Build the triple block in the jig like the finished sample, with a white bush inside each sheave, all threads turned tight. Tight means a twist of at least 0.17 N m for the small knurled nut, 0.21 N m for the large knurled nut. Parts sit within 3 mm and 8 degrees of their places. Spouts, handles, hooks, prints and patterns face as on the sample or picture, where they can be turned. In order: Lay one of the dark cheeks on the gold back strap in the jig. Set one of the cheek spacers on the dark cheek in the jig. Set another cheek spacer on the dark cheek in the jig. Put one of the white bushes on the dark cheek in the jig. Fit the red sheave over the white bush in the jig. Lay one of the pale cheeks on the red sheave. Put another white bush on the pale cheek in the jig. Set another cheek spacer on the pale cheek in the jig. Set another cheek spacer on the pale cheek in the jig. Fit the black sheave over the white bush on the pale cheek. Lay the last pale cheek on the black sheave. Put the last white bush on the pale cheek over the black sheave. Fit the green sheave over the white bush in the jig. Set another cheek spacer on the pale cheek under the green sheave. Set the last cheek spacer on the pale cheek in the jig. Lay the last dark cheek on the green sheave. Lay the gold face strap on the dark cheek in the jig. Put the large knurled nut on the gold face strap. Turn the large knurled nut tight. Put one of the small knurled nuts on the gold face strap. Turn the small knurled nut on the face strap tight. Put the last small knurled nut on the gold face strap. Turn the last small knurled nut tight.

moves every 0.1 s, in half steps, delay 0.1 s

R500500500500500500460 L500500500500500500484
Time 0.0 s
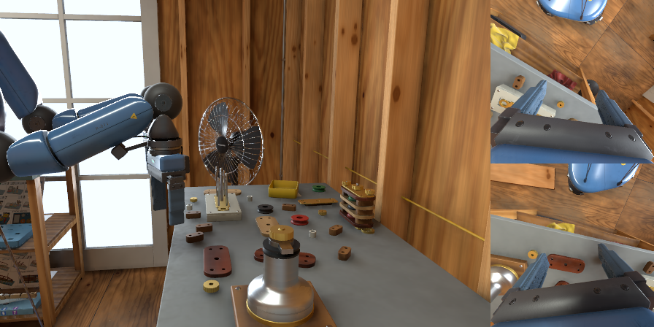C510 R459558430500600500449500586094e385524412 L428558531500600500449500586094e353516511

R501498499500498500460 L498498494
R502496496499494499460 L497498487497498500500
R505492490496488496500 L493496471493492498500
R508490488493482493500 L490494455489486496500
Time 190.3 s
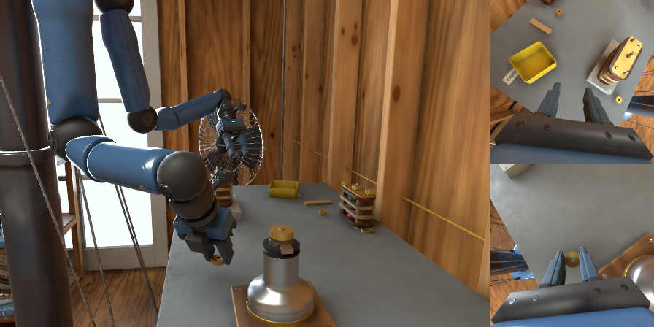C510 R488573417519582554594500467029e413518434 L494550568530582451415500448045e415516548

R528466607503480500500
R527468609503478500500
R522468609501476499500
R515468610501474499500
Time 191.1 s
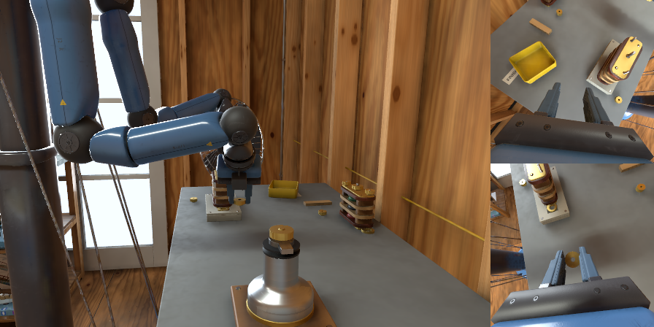C510 R496558465498582557600500503029e417518431 L494550568530582451415500448045e415516548

R485468612500474500500
R478468611503476500500
R474468609503478500500
R471470606500480500500
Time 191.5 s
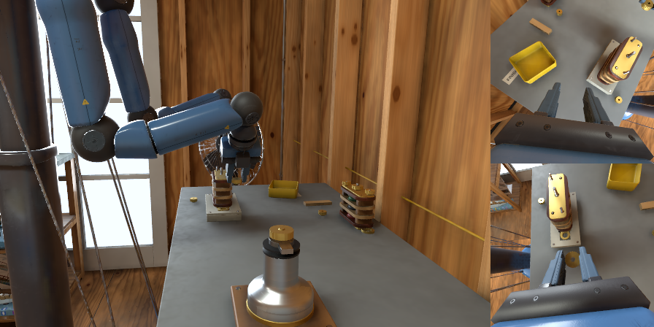C510 R492551490487582556598500522029e425518434 L494550568530582451415500448045e415516548

R471476597500482500500
R474482585503486500500
R479492570503490500500
R483500553500494500500
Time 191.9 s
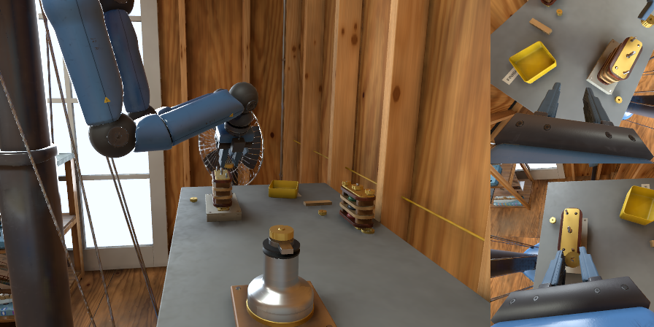C510 R486546511480582553594500535029e431516440 L494550568530582451415500448045e415516548

R488508532
R496510517
R500506506
hold
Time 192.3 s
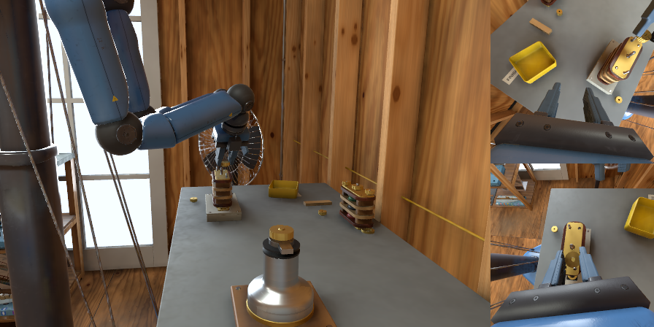C510 R483548520478582553593500538029e432516443 L494550568530582451415500448045e415516548

hold
R497500505
R492500512
R489500523
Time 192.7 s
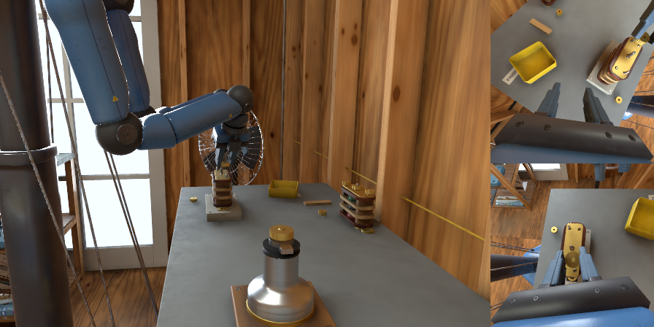C510 R482548521478582553593500538029e432516443 L494550568530582451415500448045e415516548

R486504529
R489508523
R494512514
R497516505501498501500
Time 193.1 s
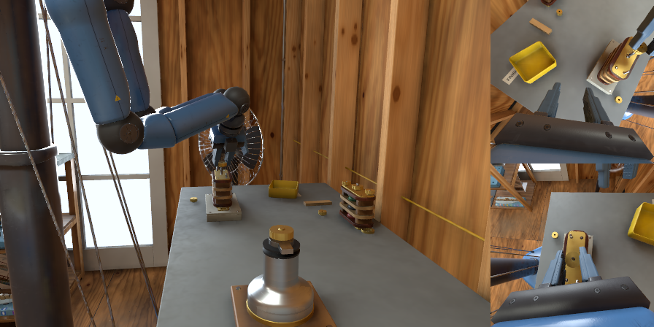C510 R480549526479582553593500538029e432516445 L494550568530582451415500448045e415516548

R499518501
R500516500501500499500
R500514500
hold
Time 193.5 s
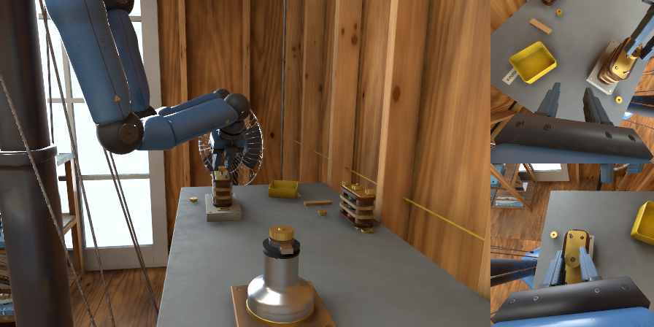C510 R480553526478582553592500538029e432516445 L494550568530582451415500448045e415516548

hold
R500500500500500500510
hold
hold
hold
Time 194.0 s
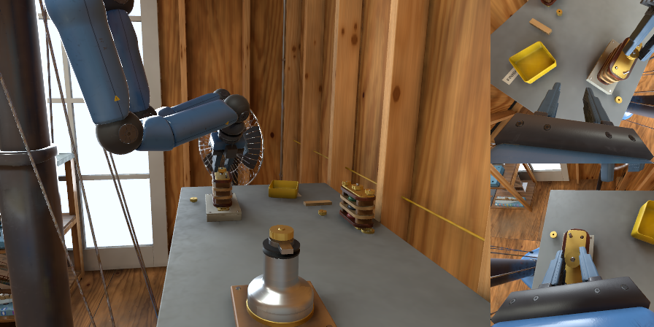C510 R480554526478582553592500538034e432516444 L494550568530582451415500448045e415516548

R499500499499498499500
R499500499502488493500
R500500500504476483500
R501502499502454469500
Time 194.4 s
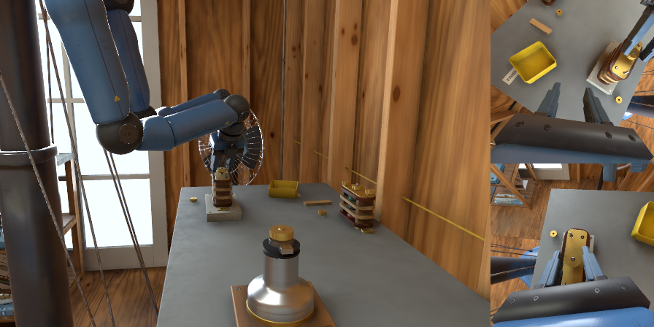C510 R480554526478582553591498542039e432516444 L494550568530582451415500448045e415516548

R500502497497434457500
R500502497489424451500
R501502499482418449500
R502504496477416453500
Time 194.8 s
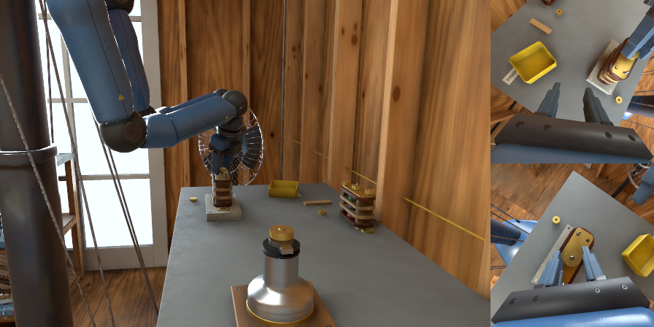C510 R480554526482589541559476577039e433515448 L494550568530582451415500448045e415516548

R503504495473414460500
R502502496471412467500
R502500496470408473500
R502500496478406482500
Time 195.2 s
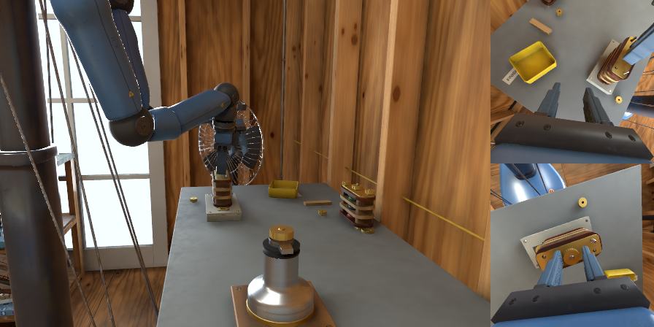C510 R481555525494599514491486599039e435513456 L494550568530582451415500448045e415516548

R500500497488402489500
R499500499495400494500
R499500499497400497500
R500500500500400500500
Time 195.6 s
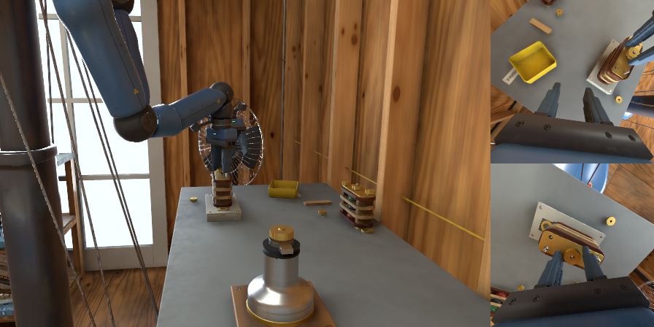C510 R481556524500600500419500559039e436511460 L494550568530582451415500448045e415516548

R500500500500400500500
R500500500500400500500
R500500500500400500500
R500498500500400500500
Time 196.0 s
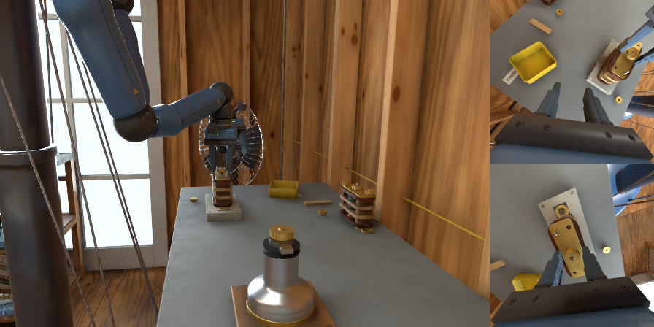C510 R481556524500600500401500486039e436511460 L494550568530582451415500448045e415516548

R500498500500400500500
R500500500500400500500
R500500500500400500500
R500498500500400500500
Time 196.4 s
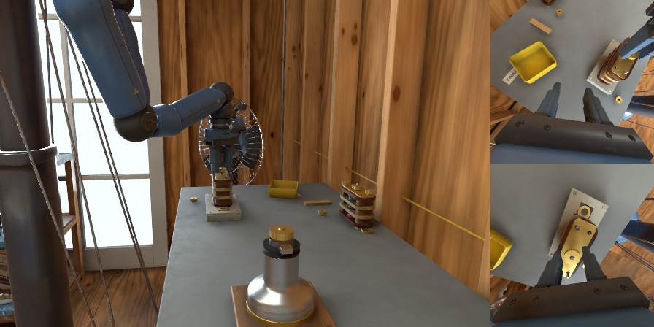C510 R481556524500600500439500421039e436511460 L494550568530582451415500448045e415516548

R500500500500400500500
R500500500500400500500
R500500500500400500500
R500498500500404500500
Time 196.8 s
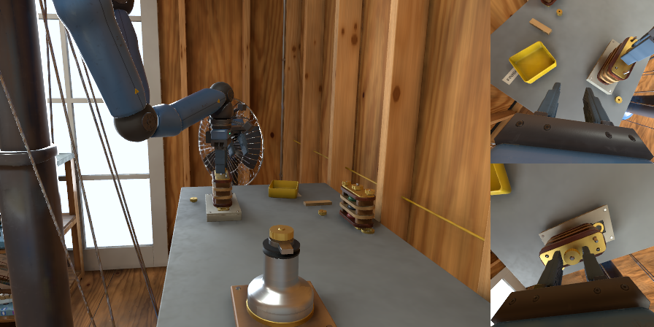C510 R481556524500600500511500401039e436511460 L494550568530582451415500448045e415516548

R499498499500412500500
R499500499500434500500
R500500500500458500500
R500500500500480500500
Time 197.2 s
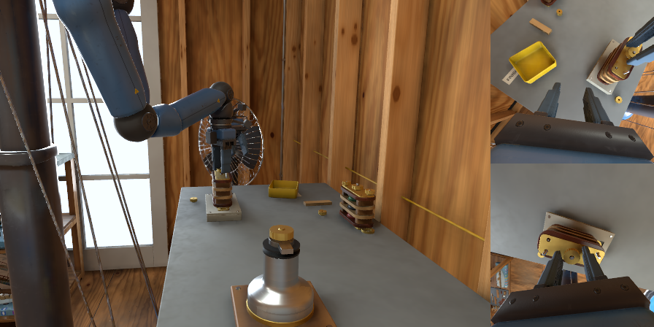C510 R481556524500600500561500421039e436511460 L494550568530582451415500448045e415516548

hold
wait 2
R500498500500500500485
hold
hold
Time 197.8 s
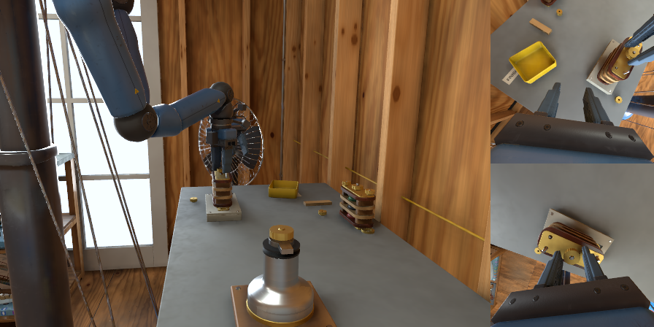C510 R481555524500600500568500427039e436511460 L494550568530582451415500448045e415516548

hold
hold
hold
R500500500500526500494
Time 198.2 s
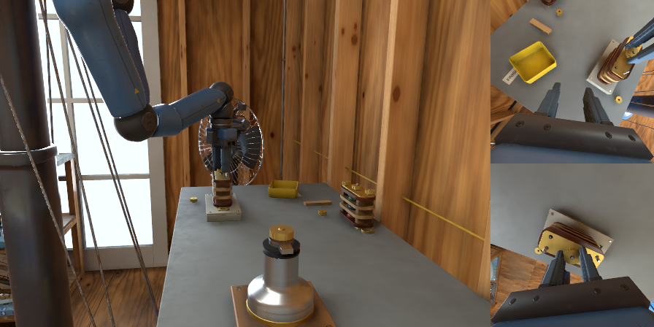C510 R481555524500600500568500427030e436511460 L494550568530582451415500448045e415516548

R500500500500570500500
R500500500501598499500
R500500500501606499500
R500500500500608500500
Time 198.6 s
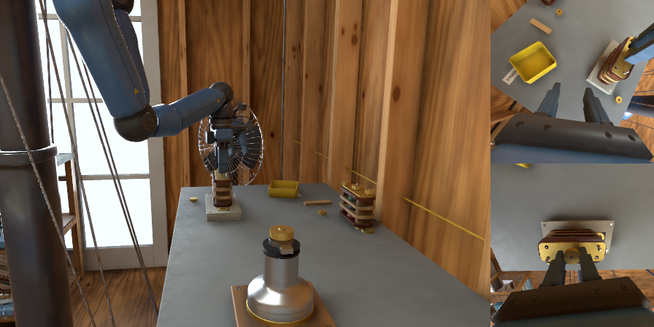C510 R481555524500600500519500402029e436511460 L494550568530582451415500448045e415516548

R500500500500610500500
R500500500500610500500
R500500500500608500500
R500500500500608500500
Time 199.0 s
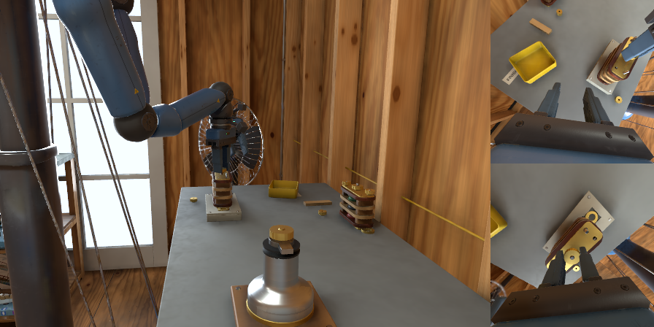C510 R481556524500600500432500427029e436511460 L494550568530582451415500448045e415516548

R500500500500608500500
R500500500500610500500
R500500500500610500500
R500500500500610500500
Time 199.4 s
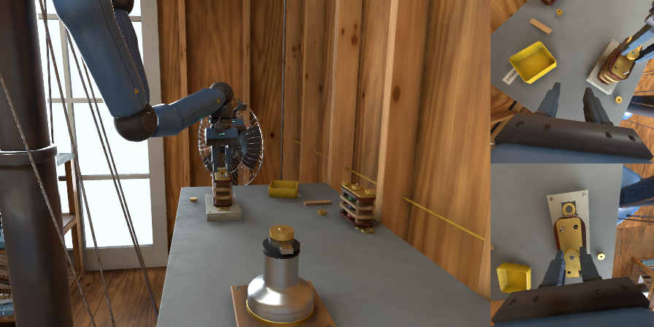C510 R481556524500600500400500491029e436511460 L494550568530582451415500448045e415516548

R500500500500608500500
R500500500500608500500
R500500500500610500500
R499500499500608500500
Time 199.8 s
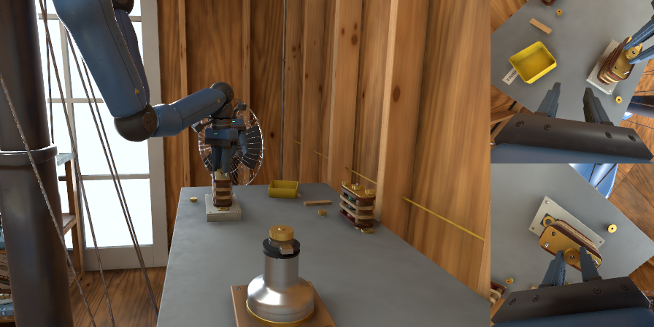C510 R481556524500600500434500575029e436511460 L494550568530582451415500448045e415516548

R499500499500608500500
R500500500500610500500
R500500500500610500500
R500500500500608500500
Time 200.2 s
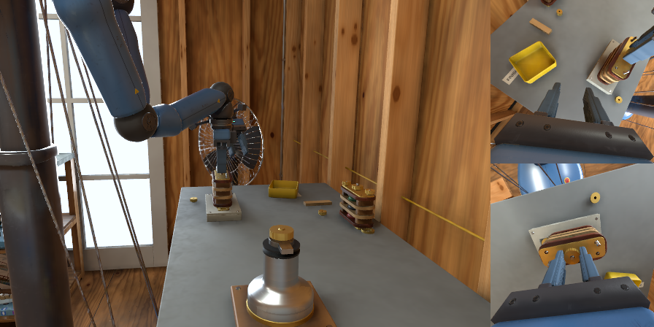C510 R481556524500600500512500599029e436511460 L494550568530582451415500448045e415516548

R500500500500608500500
R500500500500608500500
R500500500500610500500
R500500500500610500500
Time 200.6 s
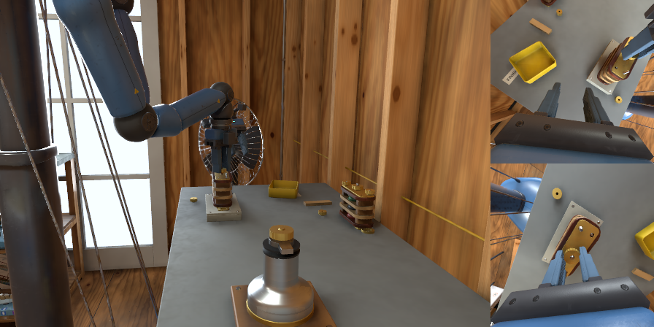C510 R481556524500600500582500558029e436511460 L494550568530582451415500448045e415516548

R500500500500608500500
R500500500500608500510
R500500500500610500509
R500500500500584500500
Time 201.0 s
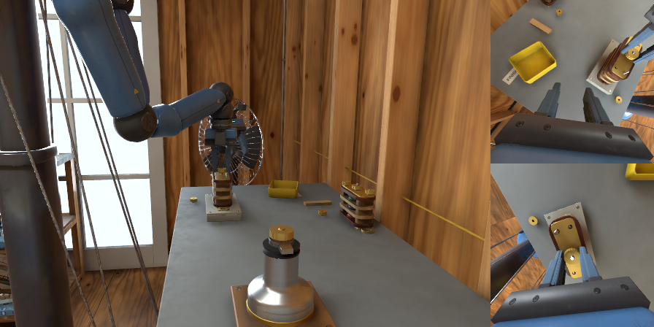C510 R481556524500600500598500478029e436511460 L494550568530582451415500448045e415516548

R500500500500538500500
R500500500500484500500
R499500499500432500500
R499500499500402500500
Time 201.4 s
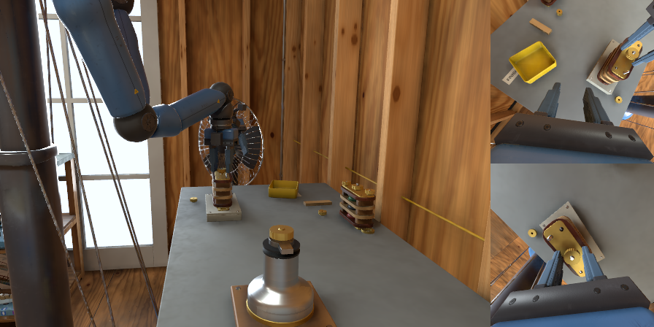C510 R481556524500600500599500486038e436511460 L494550568530582451415500448045e415516548

R500500500500392500500
R500500500500392500500
R500498500500392500500
R500498500500390500500
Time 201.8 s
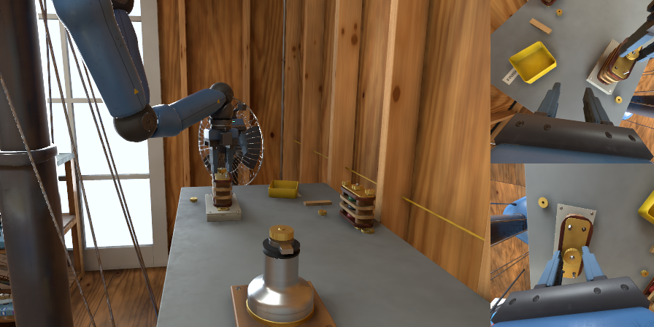C510 R481556524500600500577500563038e436511460 L494550568530582451415500448045e415516548

R500500500500390500500
R500500500500392500500
R500500500500392500500
R500500500500392500500
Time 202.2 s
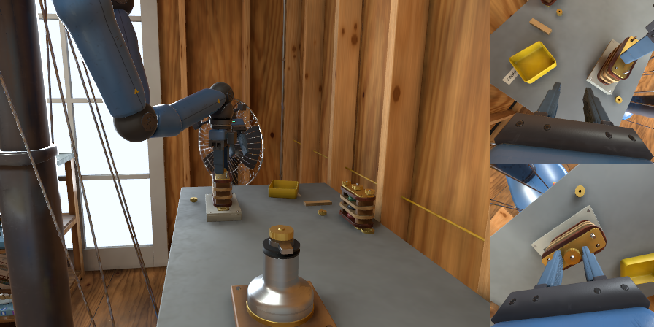C510 R481556524500600500515500599038e436511460 L494550568530582451415500448045e415516548

R500498500500392500500
R500498500500390500500
R499500499500390500500
R499500499500392500500
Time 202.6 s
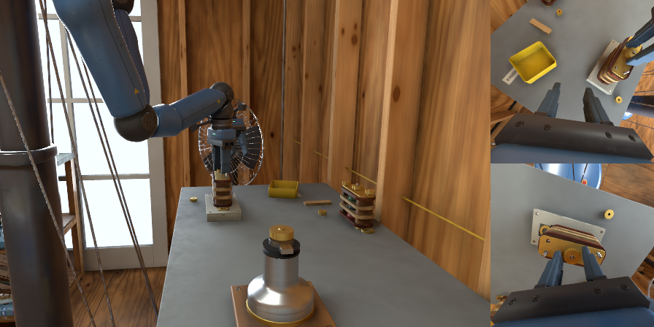C510 R481556524500600500437500577038e436511460 L494550568530582451415500448045e415516548

R500500500500392500500
R499500501500392500500
R500500500500392500500
R500498500500392500500
